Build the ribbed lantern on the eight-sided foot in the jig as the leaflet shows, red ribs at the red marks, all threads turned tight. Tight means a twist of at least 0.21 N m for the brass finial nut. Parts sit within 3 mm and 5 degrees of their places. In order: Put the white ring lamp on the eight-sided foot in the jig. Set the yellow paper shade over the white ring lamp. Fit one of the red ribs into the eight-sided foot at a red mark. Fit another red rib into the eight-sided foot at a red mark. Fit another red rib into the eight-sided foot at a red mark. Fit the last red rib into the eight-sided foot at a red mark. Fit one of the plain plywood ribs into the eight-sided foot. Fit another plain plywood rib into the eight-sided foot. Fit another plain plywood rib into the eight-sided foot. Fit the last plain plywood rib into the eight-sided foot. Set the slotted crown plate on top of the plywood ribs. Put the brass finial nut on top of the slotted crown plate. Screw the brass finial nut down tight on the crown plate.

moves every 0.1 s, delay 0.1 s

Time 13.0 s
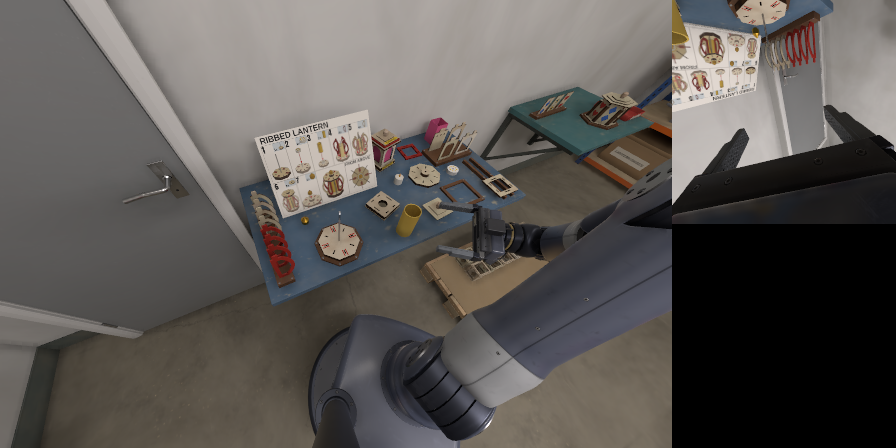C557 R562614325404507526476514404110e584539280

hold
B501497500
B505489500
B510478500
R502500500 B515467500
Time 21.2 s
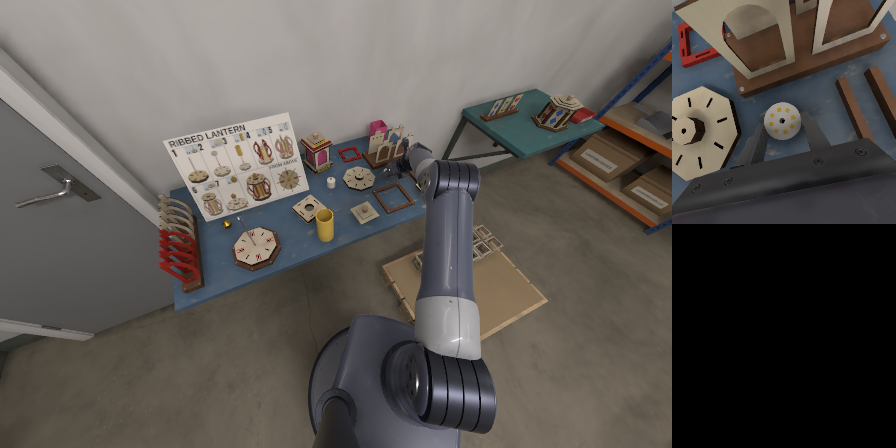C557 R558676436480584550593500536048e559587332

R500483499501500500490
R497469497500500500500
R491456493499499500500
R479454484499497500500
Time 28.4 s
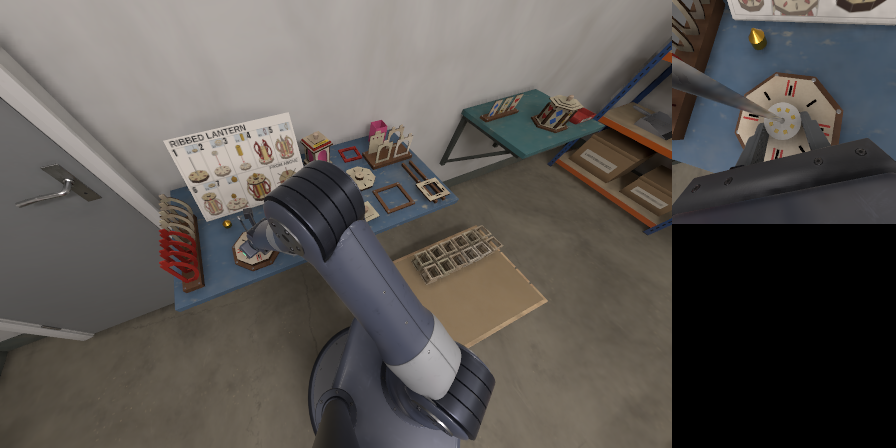C557 R429671343458584535564500577048e493554290

hold
hold
hold
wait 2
R501499500500500500517
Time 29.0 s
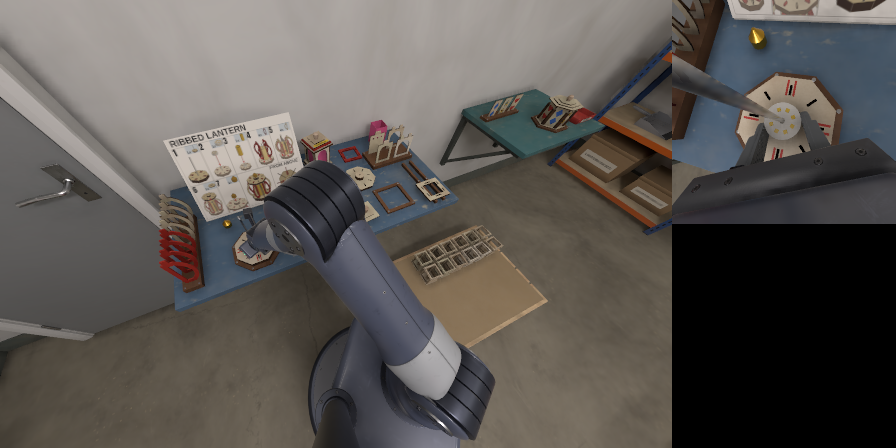C557 R429670343458584535564500577048e494554290

hold
hold
hold
R501498499
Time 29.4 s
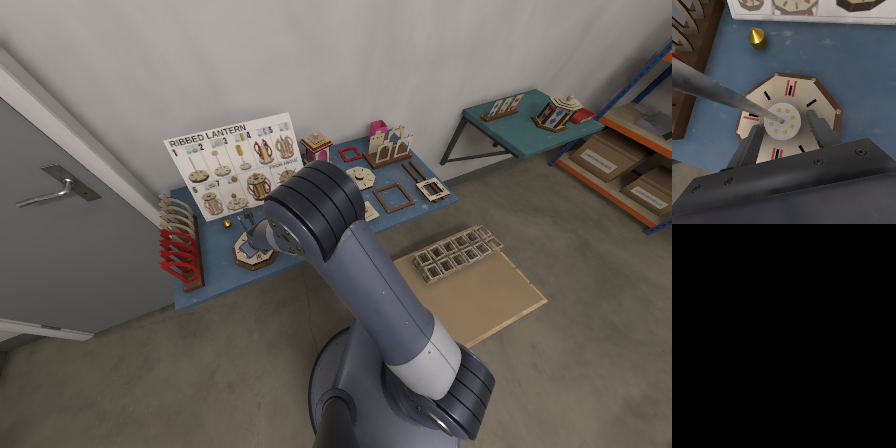C557 R429670343458584535564500577065e494554290

R501489499
R501476499499500500500
R504459496498500498500
R509446493497500496500
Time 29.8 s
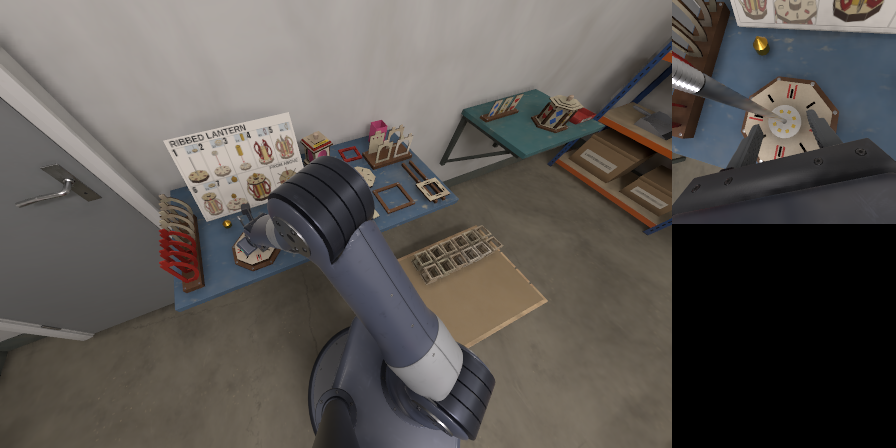C557 R430664343459584534564501577065e496551288

R514438489495500494500
R516437487494500492500
R517438486493500492500
R516443487494500492500
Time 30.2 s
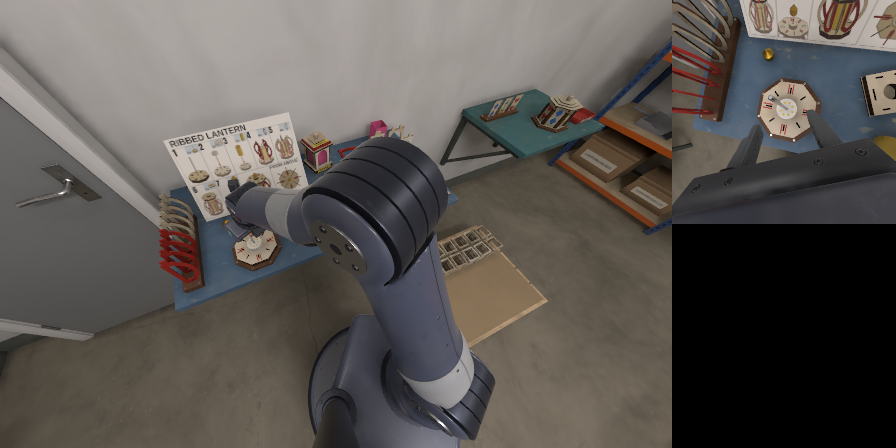C557 R435641339465589529564500577065e508538278

R512457491495500494500
R507472494497500496500
R504486497498500498500
hold
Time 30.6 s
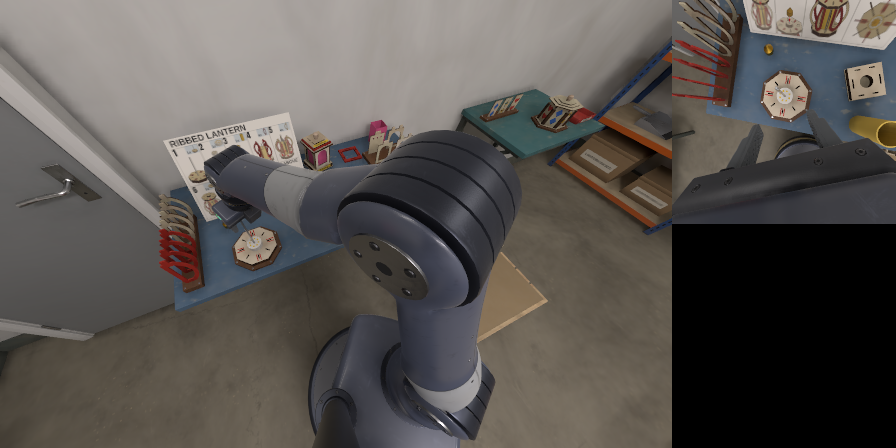C557 R440622335474594522564500577065e515533272

hold
hold
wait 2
B498504500
B495512500
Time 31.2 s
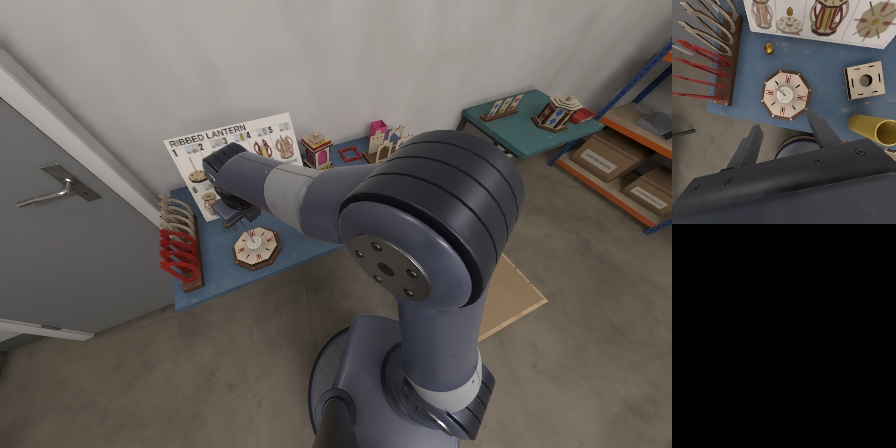C557 R440621334474594522564500577065e515533272

B491521500
B487528499
B483536499
B480542499
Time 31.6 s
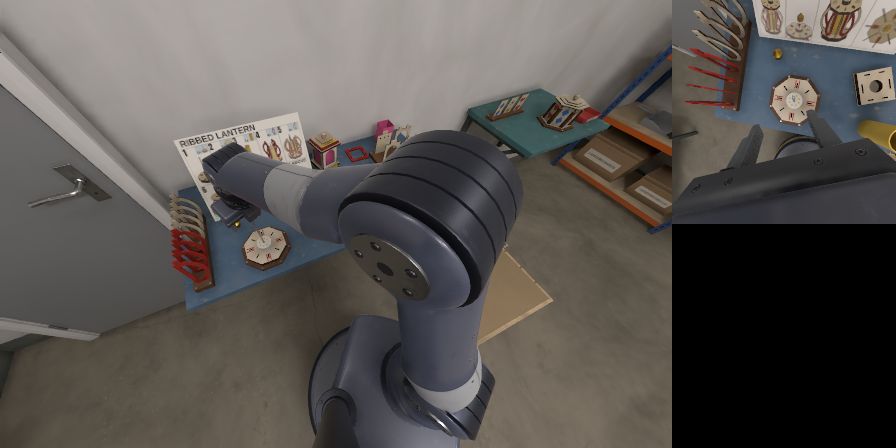C557 R440621334474594521564500577065e517533272

B478548500
B476553499
B474557499
B472561499
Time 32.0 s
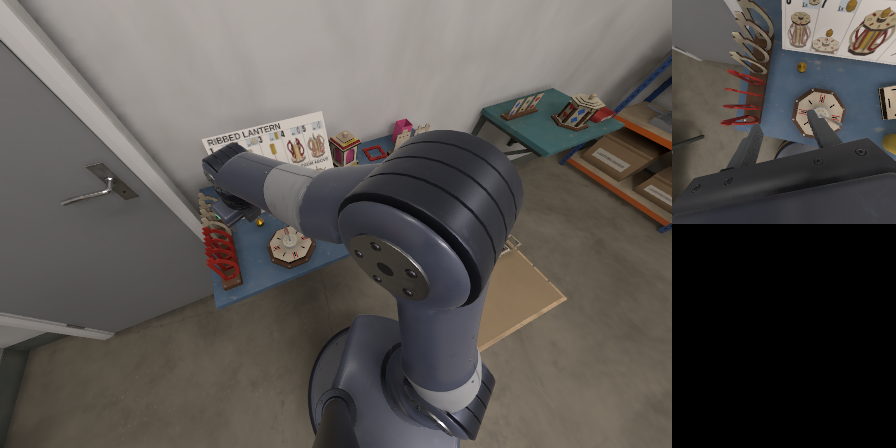C557 R440621334474594522564500577065e518533272

B471564499
B471564499
B471563499
R502499499 B471562499
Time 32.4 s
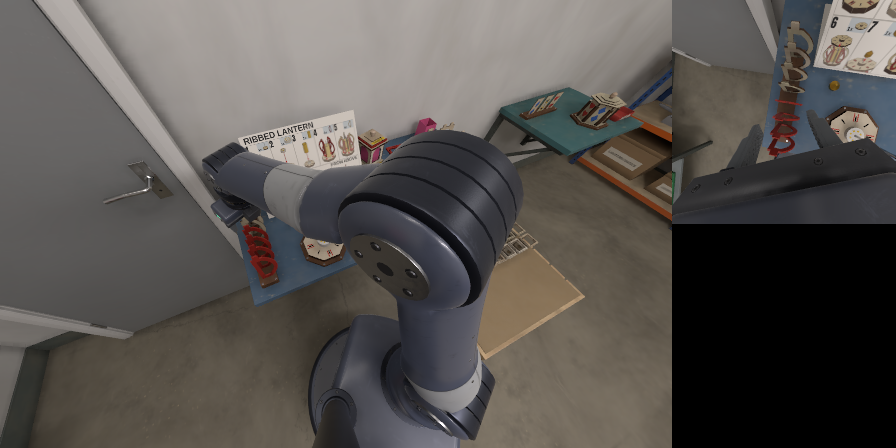C557 R440621334474594522564500577065e519533272

B472559499
B474556499
B477551499
B479546499
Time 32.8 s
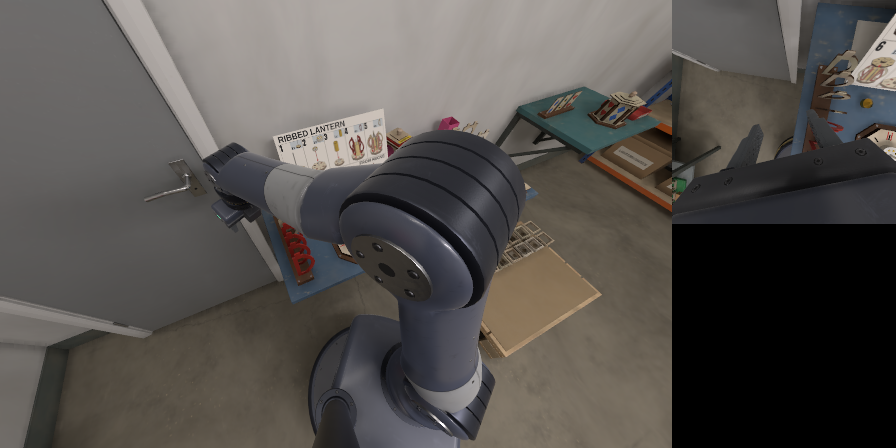C557 R440621334474594522564500577065e519532272

B482540500
B485533500
B489525500
B492516499
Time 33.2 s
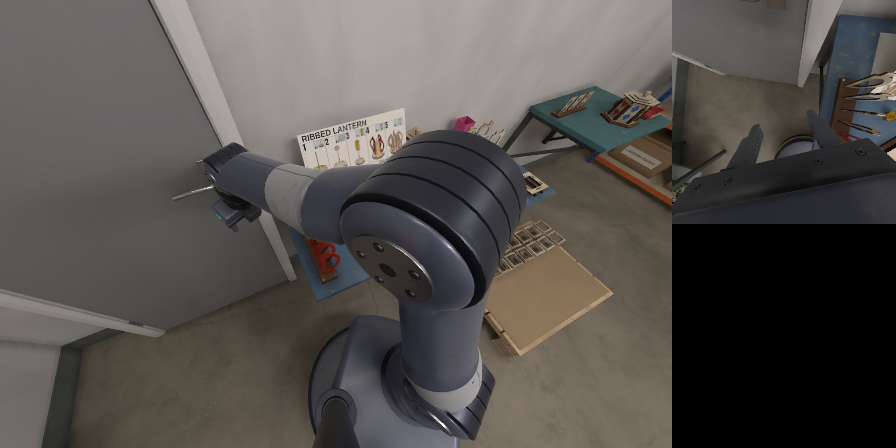C557 R440621334474594522564500577065e516532272

B496508500
hold
hold
hold
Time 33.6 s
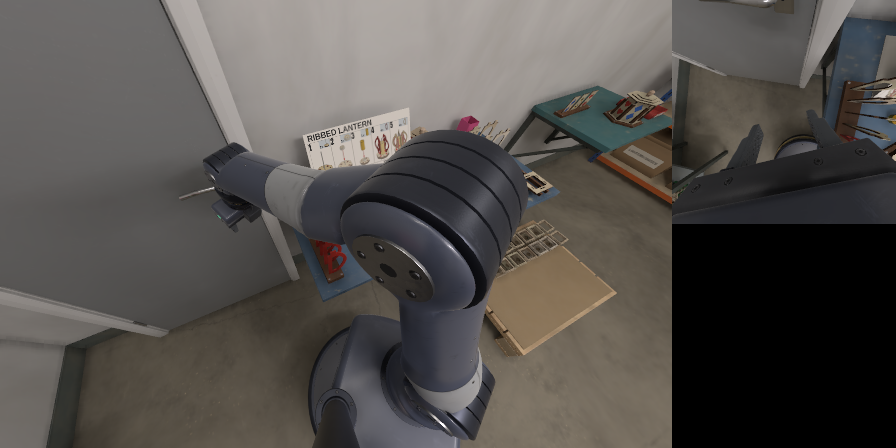C557 R440621334474594522564500577065e516532272

hold
R511499501500502500505
R524499504499505500500
R540499507498509499500
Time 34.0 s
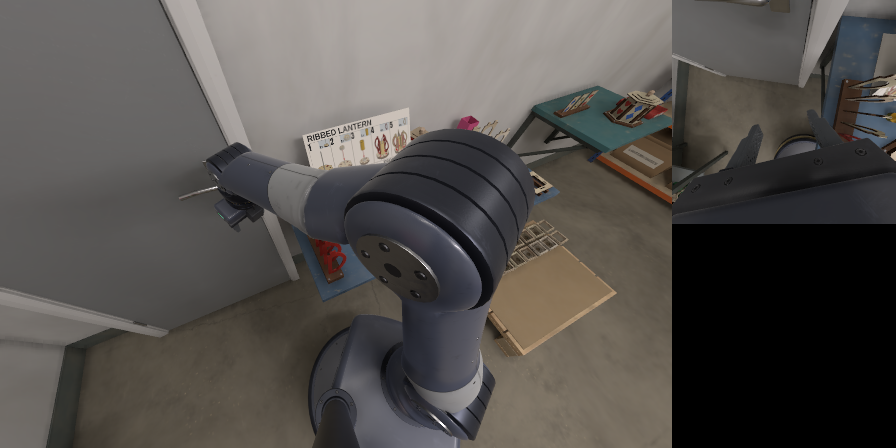C557 R443621335475594522566500575070e516532272

R552500510498512499500
R561499511498514499500
R565499512498515499500
R565500512498515498500
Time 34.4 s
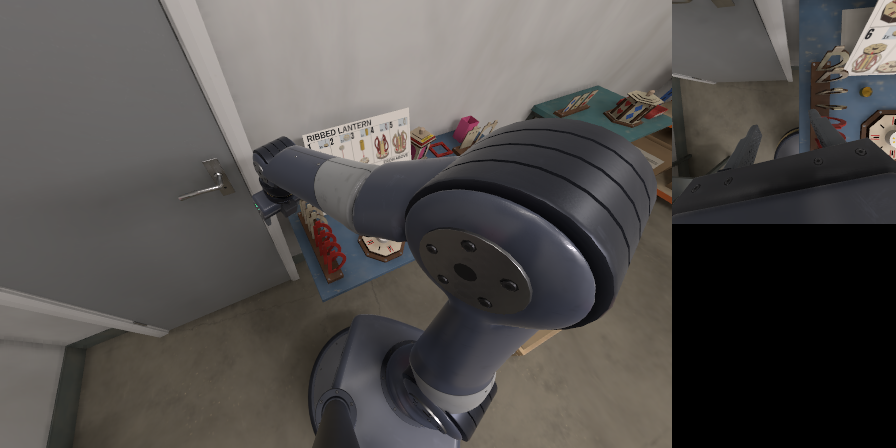C557 R462621339479595523577502564070e526528269

R566500512499515498500
R567499512499516498500
R567499512499516499500
R566499513499516499500
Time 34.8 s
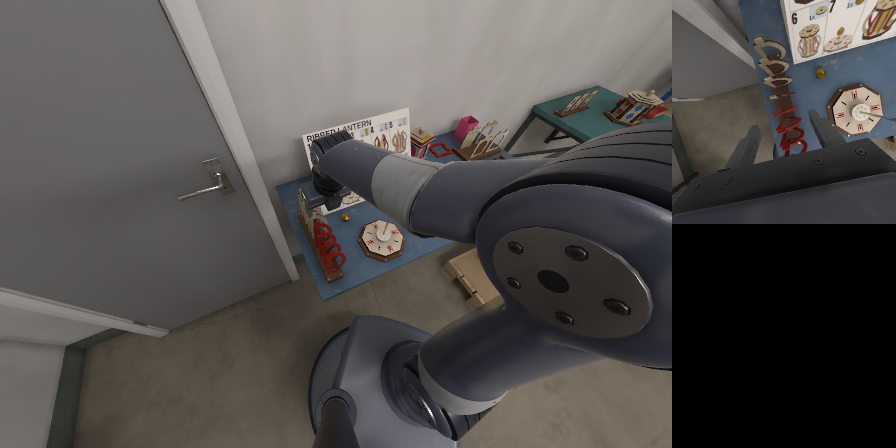C557 R494621345487596525590501543070e536526265

R567500513500516498500
R566499513500515498500
R567499512500515498500
R566499513501516499500
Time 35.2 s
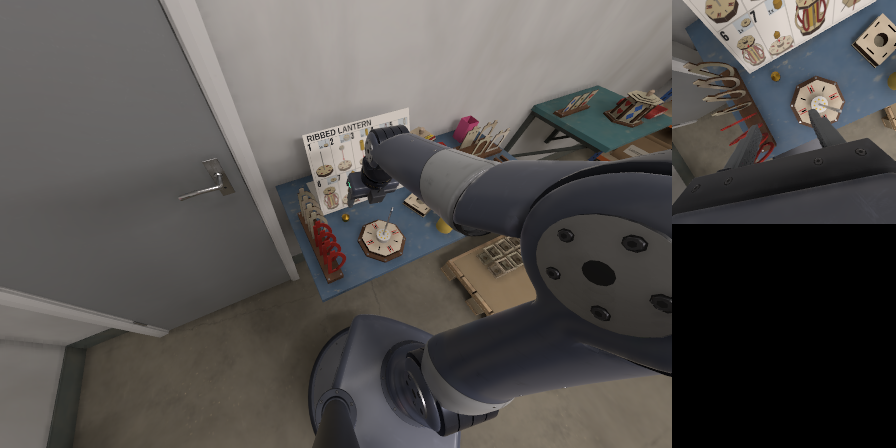C557 R522621350494596526598501521070e542525262

R565500513501516499500
R566500513501515499500
R566499513502515498500
R567499513502516498500
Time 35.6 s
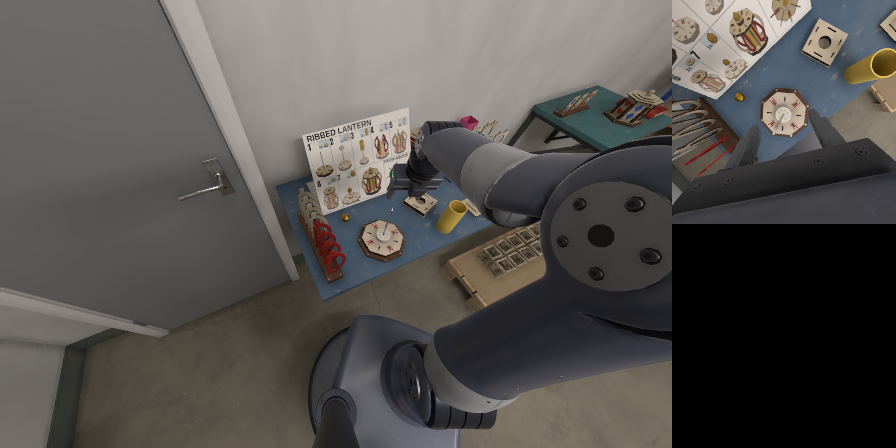C557 R550621356500596528600500498070e546525264

R567499513502516499500
R567500513502515499500
R566502513503515499500
R563512513503515499500
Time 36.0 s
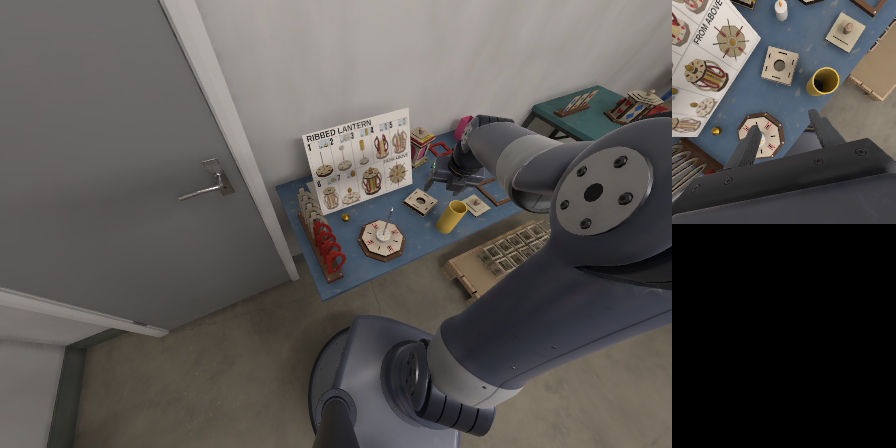C557 R578621361508595530597500475070e552527270

R556525511502513499500
R542538509502509499500
R527545506502506499500
R513538502
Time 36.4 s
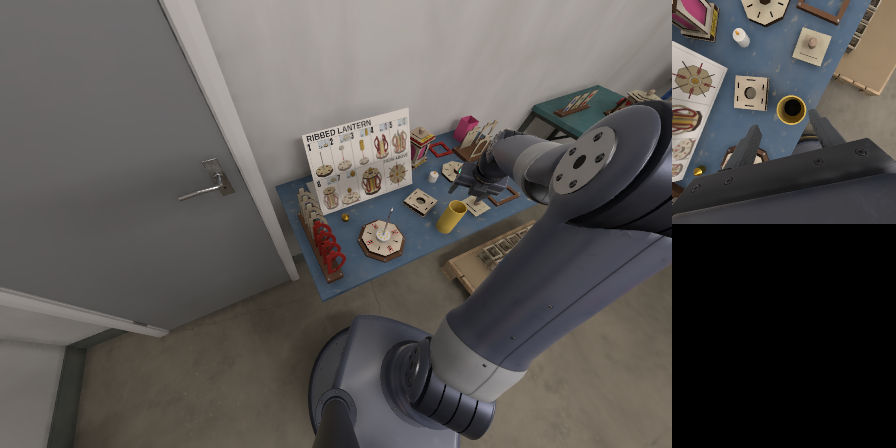C557 R599633365513594531591500459070e561532281

R504526501
R500513500
R500504499500501500500
hold
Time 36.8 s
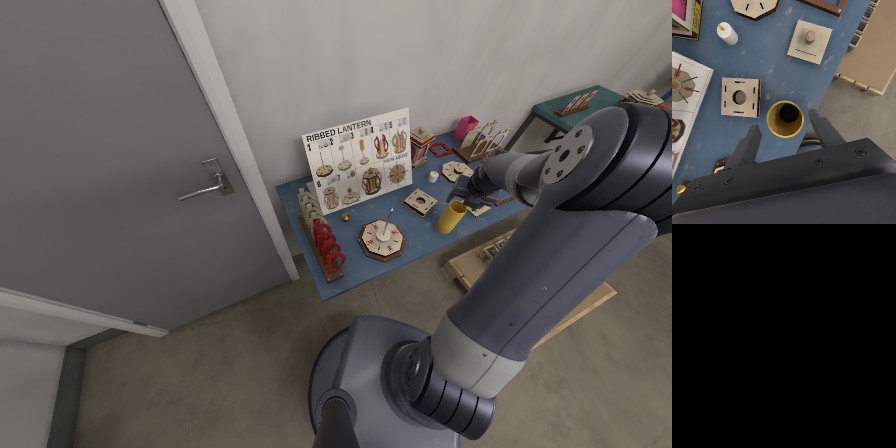C557 R601643366514594531591500458070e565535288

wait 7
R499500499
hold
R500499499
hold
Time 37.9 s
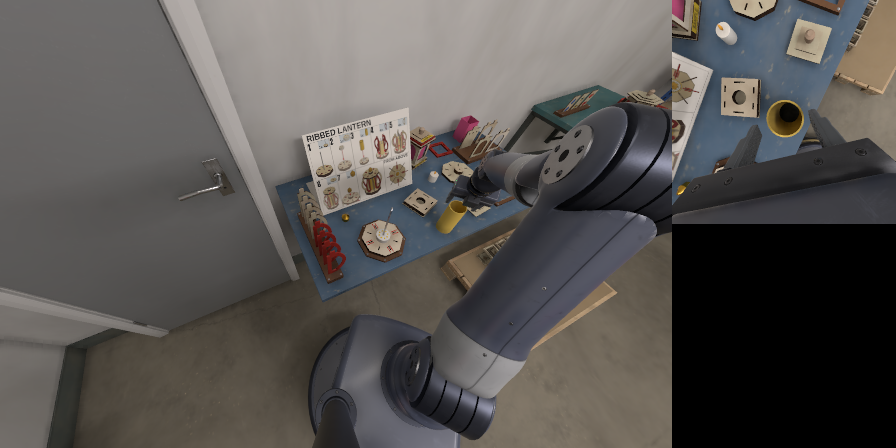C557 R601643366514594531590500457070e565536288

hold
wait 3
R502506502
R503513504
R503518504
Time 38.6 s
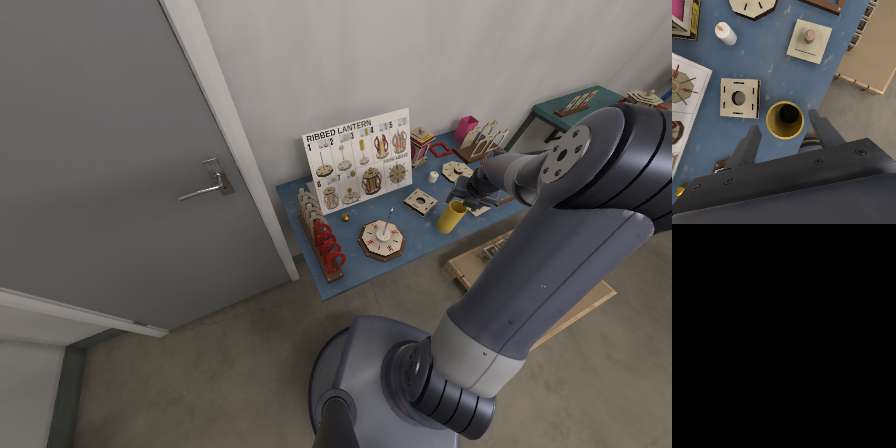C557 R602645367514594531590500457070e565536289

R501518501
R500517499
R500514499
R500508499
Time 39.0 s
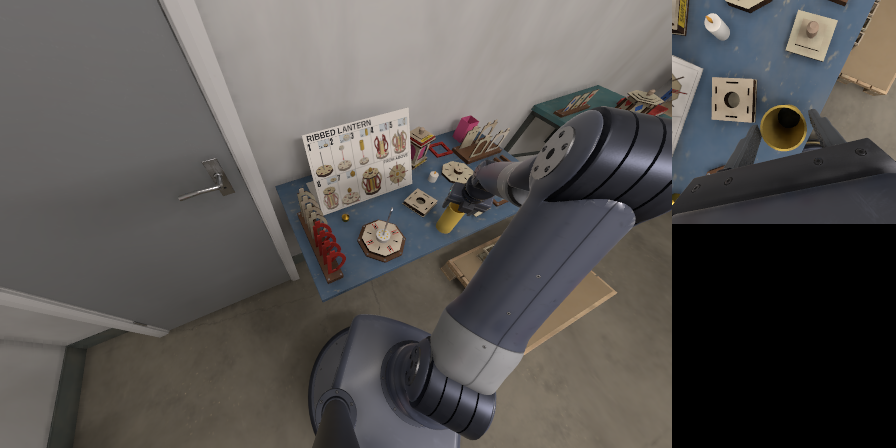C557 R602652368514594531590500457070e568539293

hold
hold
hold
R500500500501499499497
R500500500501499499496
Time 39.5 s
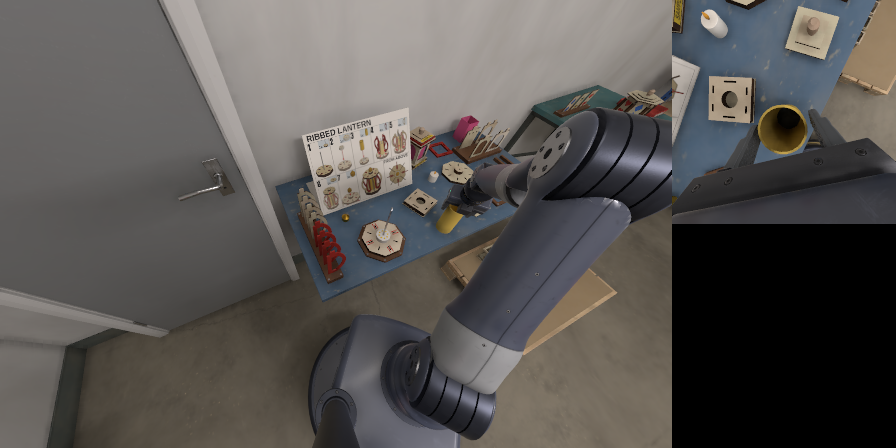C557 R602654368514594531590500457070e568540294

R500499499500500500500
R500499499500500501497
R500499499500500500500
R500499499500500500497
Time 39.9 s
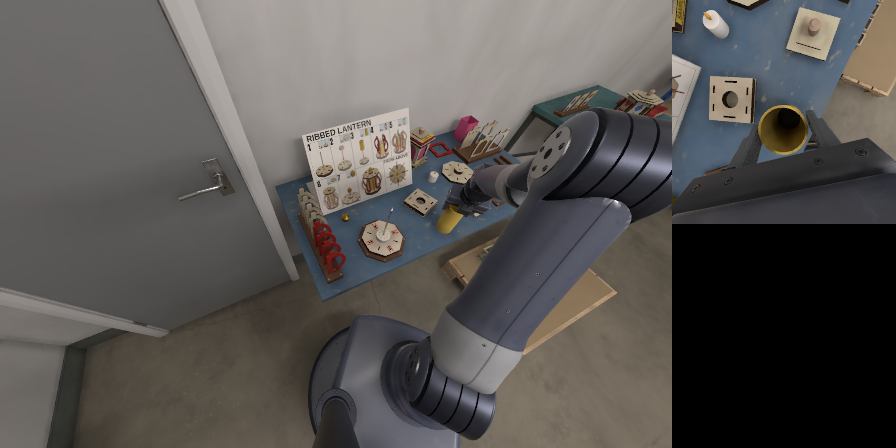C557 R602654368514594531591500458063e568540294

hold
R500500499500500500497
hold
R500500499500500500497
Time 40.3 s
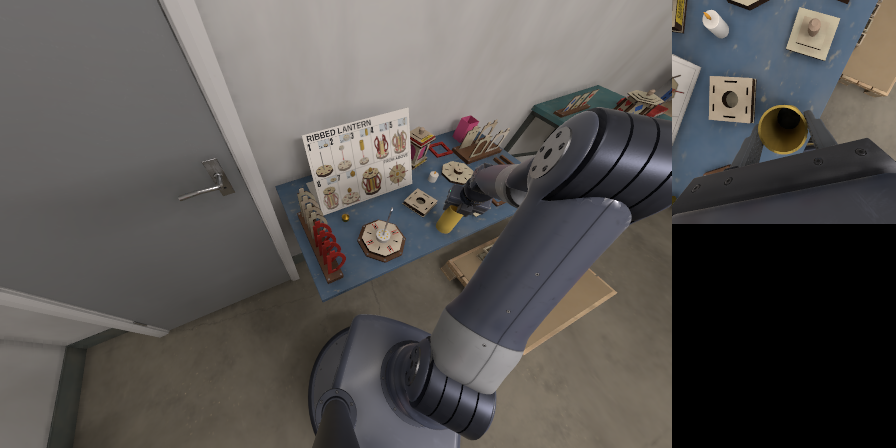C557 R602654368515594531591500458058e568540294

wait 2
R500494499
R500484499
R499469499
R496454498500499500500
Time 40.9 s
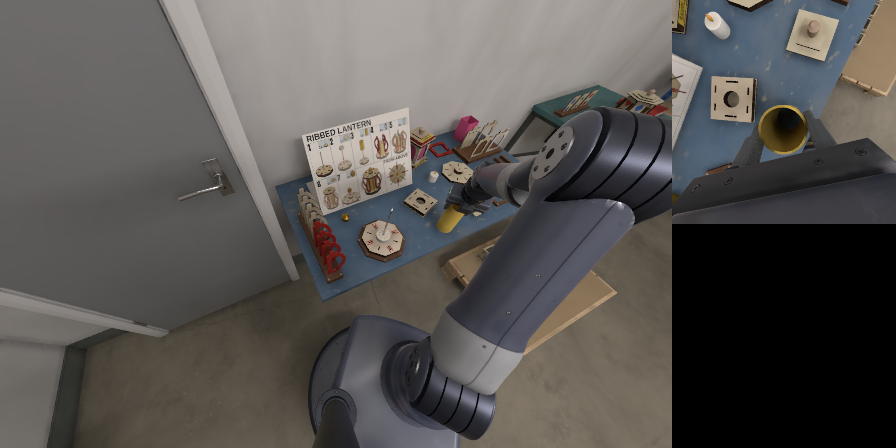C557 R602651367514594531591500458057e567539293

R483448496500496500500
R465453492499492500500
R452460488499490500500
R447463487499488500500
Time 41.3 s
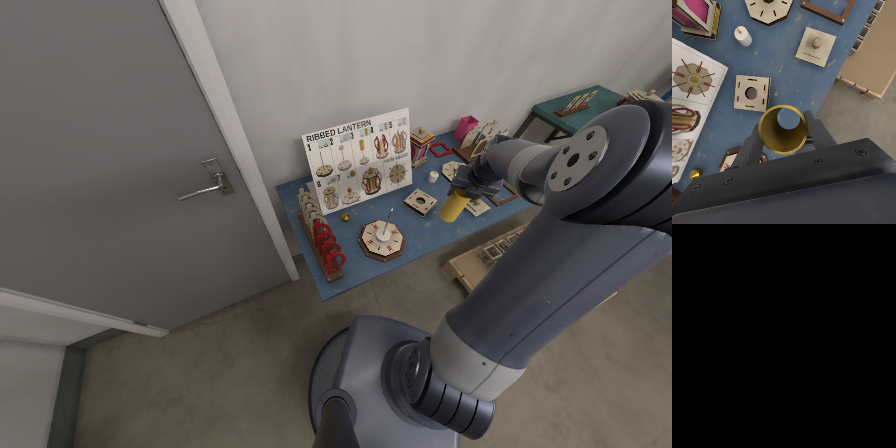C557 R594631366513594532593500464057e560531281

R447464487500487501500
R446464487500487501500
R446464487500488501500
R445464487500488500500
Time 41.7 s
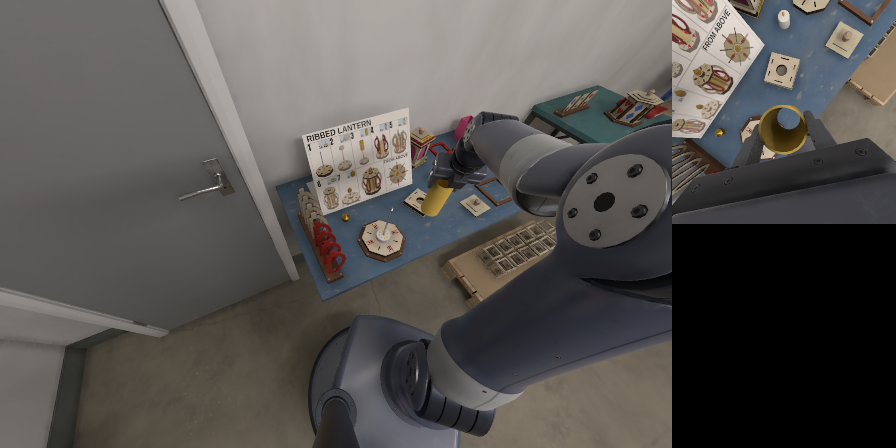C557 R571615360507594533598500481057e550525266

R445464487500487500500
R445464487500487500500
R455487489500489501500
R471525493500493501500
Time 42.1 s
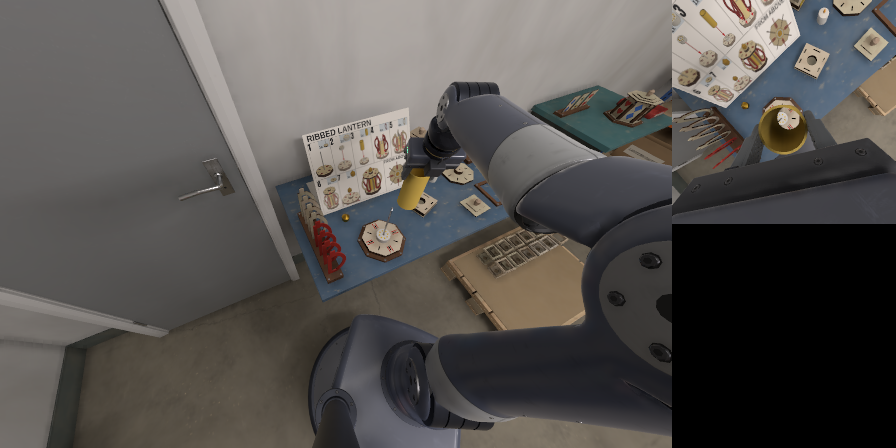C557 R551602355502594534600499497057e546524253

R487555497500497501500
R496565499
R500563499
R501559499
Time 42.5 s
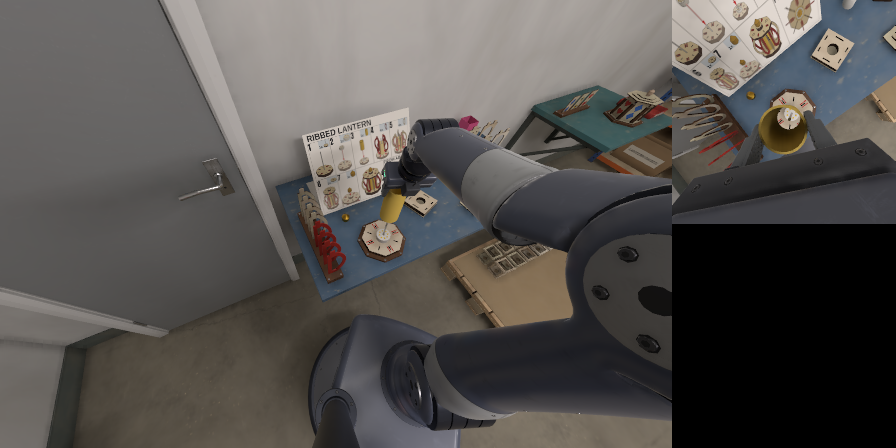C557 R540618353498594534600500505057e545524258

R501548499
R501534499
R501519499
R500507499
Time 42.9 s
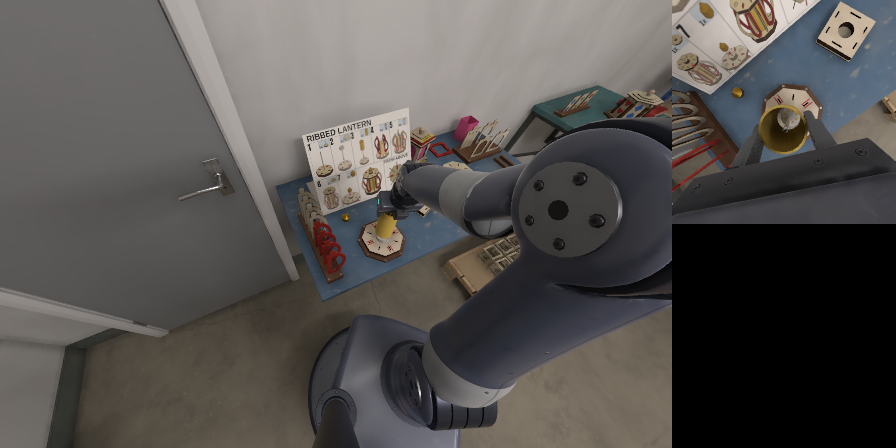C557 R540640353498594534600500505057e545527271

hold
hold
hold
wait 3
R501500499
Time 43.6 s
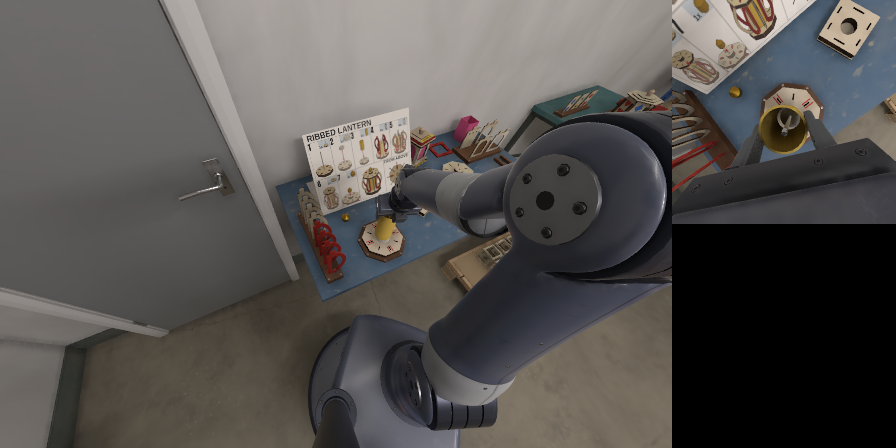C557 R540641353498594534600500505057e544527273

R502503499
R503505499
R503505499
R502504499
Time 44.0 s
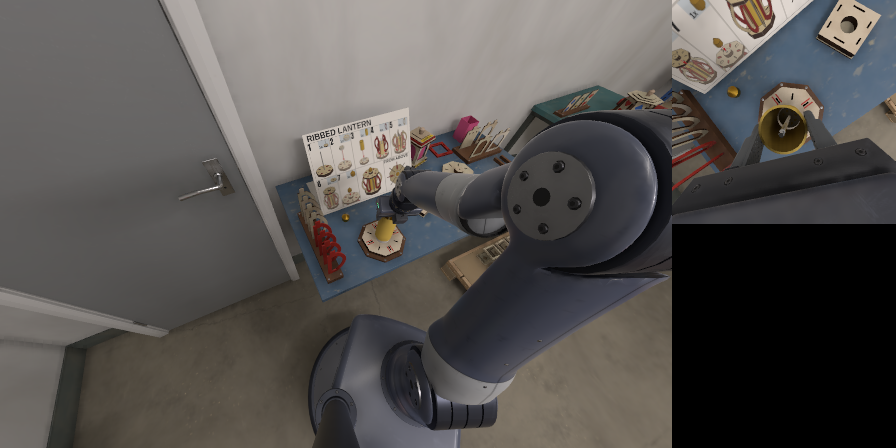C557 R541643353498594534600500506057e545527274

R501505500
R501505500
R501505499
R500505499
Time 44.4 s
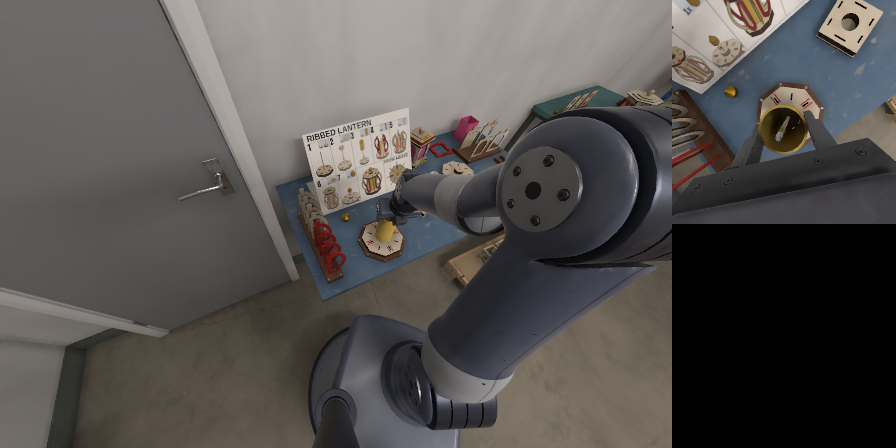C557 R541645353498594534600500505057e545528275

R500505499
R501505499
R501505499
hold
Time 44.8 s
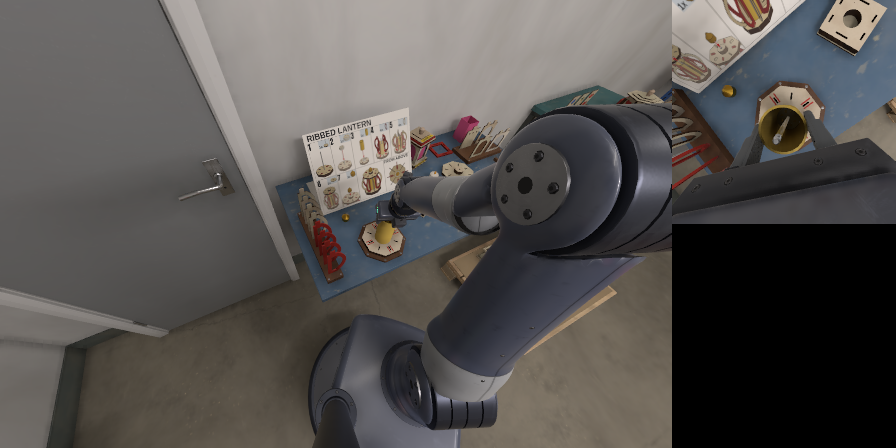C557 R541648353498594534600500505057e544529277

hold
hold
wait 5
R500499500500500500513
hold
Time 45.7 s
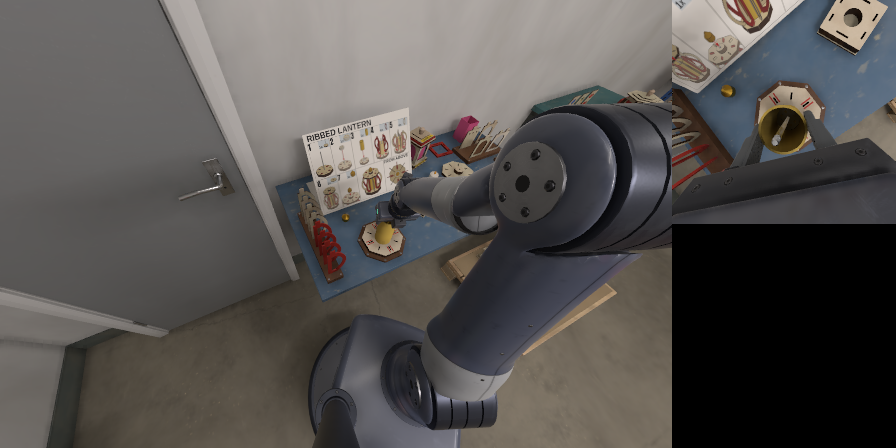C557 R541648353498594534600500505058e544529278

hold
R501500499
R501497499
R501489499
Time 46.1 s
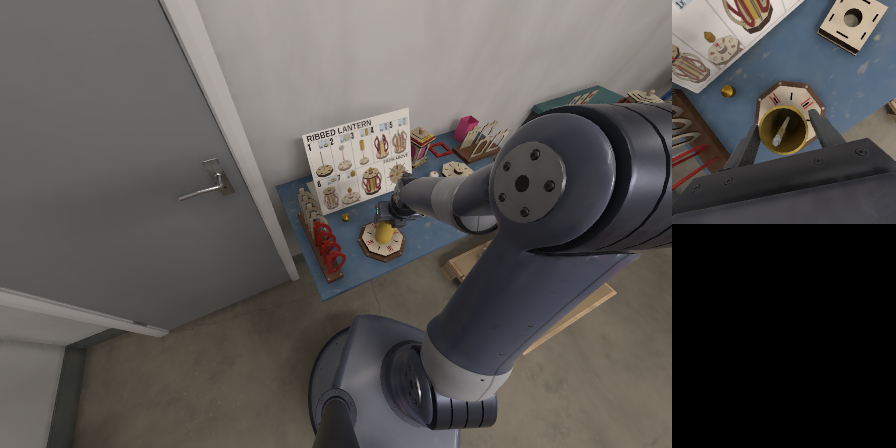C557 R541648353498594534600500505070e544529278

R500477499
R500462499500499500500
R497453497501495499497
R488455491502485496500
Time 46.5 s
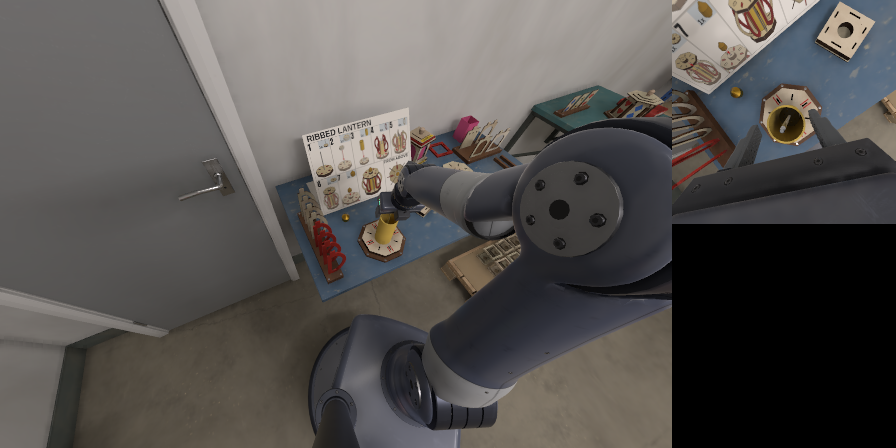C557 R541636353498594534600500507070e545526270

R478466484502474493497
R469484478501463490500
R463499474500456487497
R462505472499454486500
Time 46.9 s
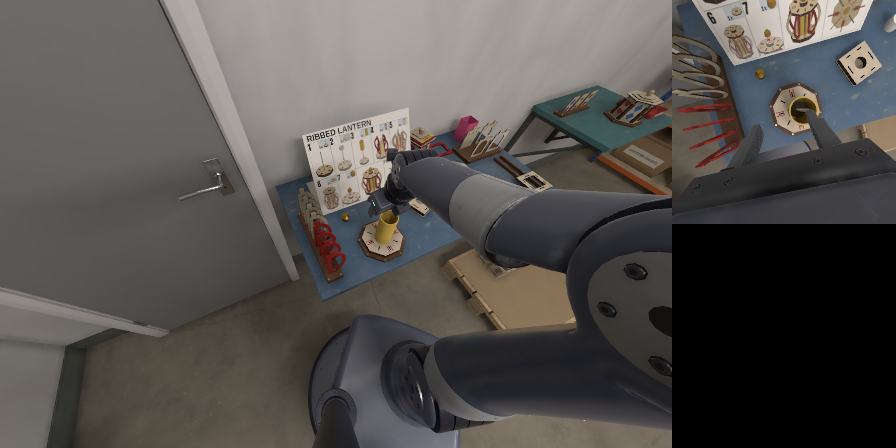C557 R530624345494594535586487549061e545524256

R463506471497454486497
R465505471495455487500
R465506471492456488497
R466505471490456488500
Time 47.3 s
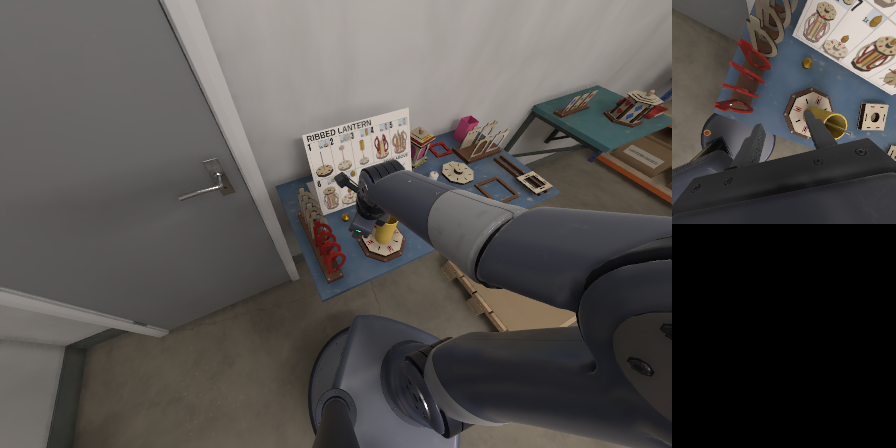C557 R514627332494596525532478592055e544523252

R468505473488458490497
R471504475487461492500
R476506478488467494497
R486509486492481498500
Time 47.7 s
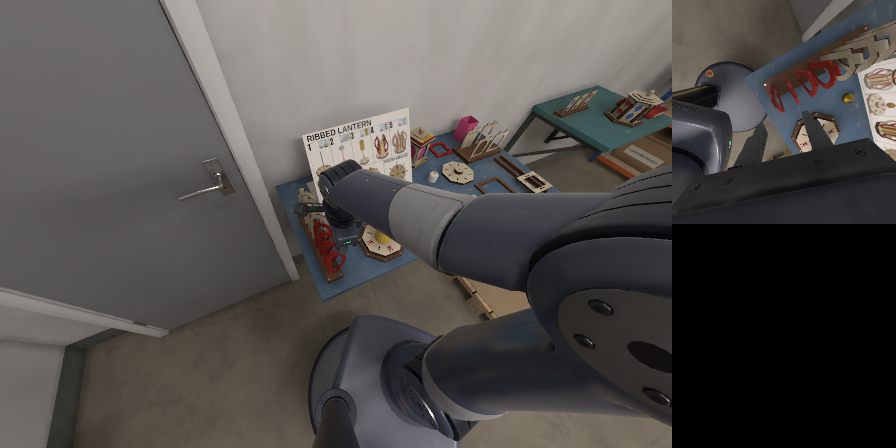C557 R501629322498600508476492597052e540524257

R494511493496491500497
R499507498499497500500
R500502499500499500497
R501499500
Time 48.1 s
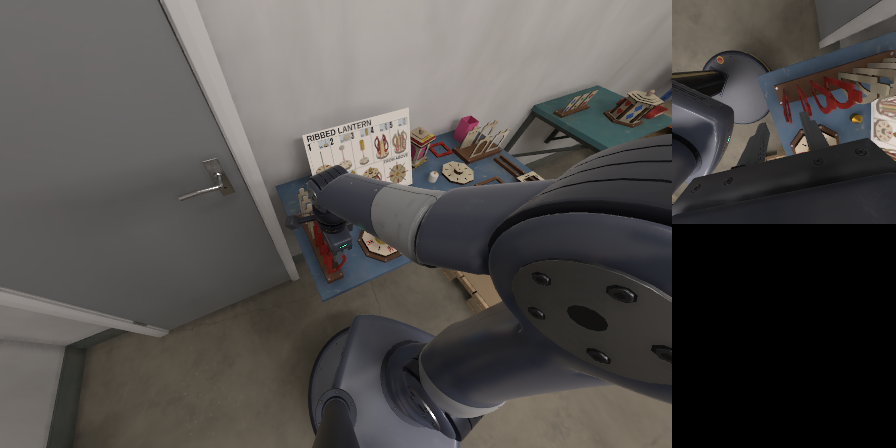C557 R497633318500600500458500591043e536525261

R501499500500500500497
hold
R501500500500501500497
hold
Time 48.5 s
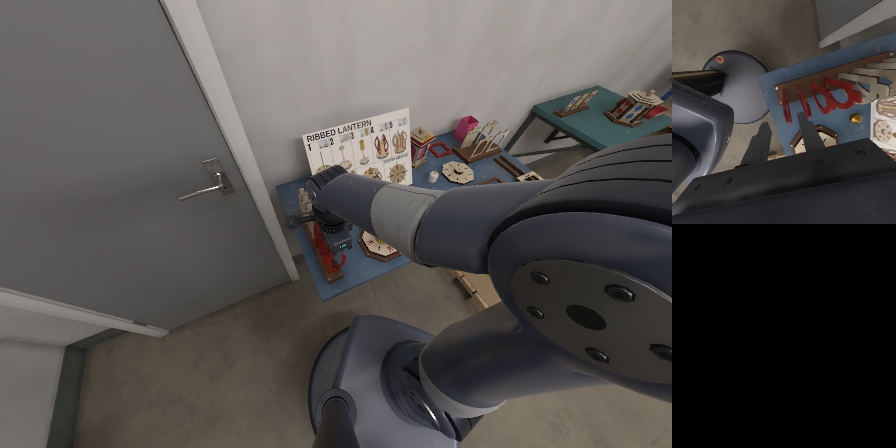C557 R497632318500600500458500591037e536525261

R501499499500500500497
R501499499
R501500500500500500497
R501500500
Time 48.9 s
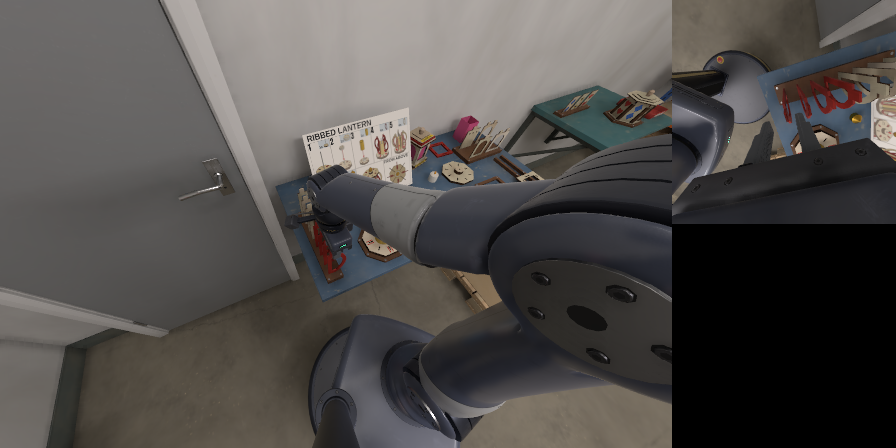C557 R497632318500600500458500591031e536525261

R501499500500500501497
hold
R501500499500500500497
hold
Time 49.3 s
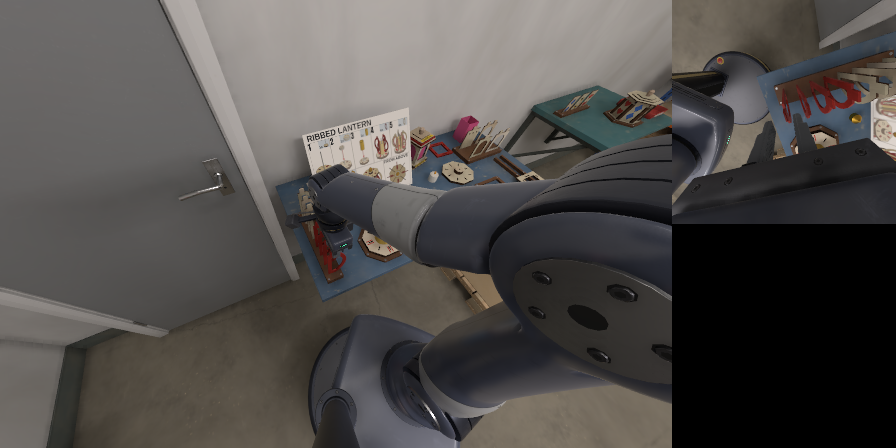C557 R497632319500600500458500591025e536525261

R501500499500500500497
R501499500
R501499500
hold
hold
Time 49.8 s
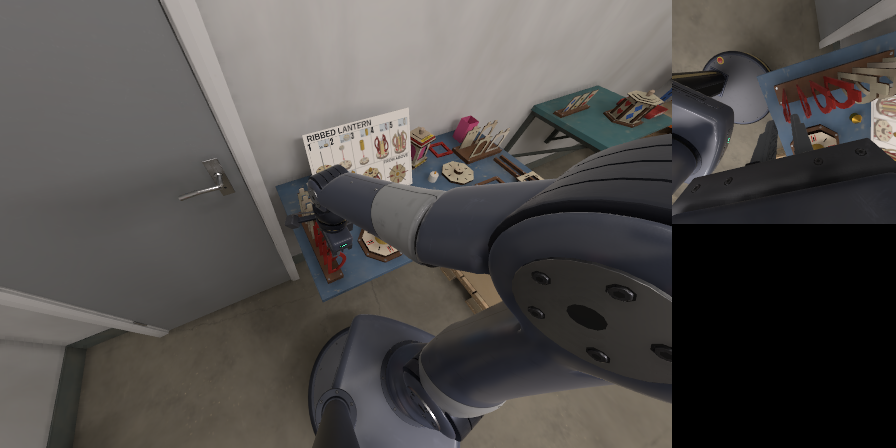C557 R497632319500600500458500591022e536525261

hold
R500506501500500500497
R500512502
R500517502
R501520501
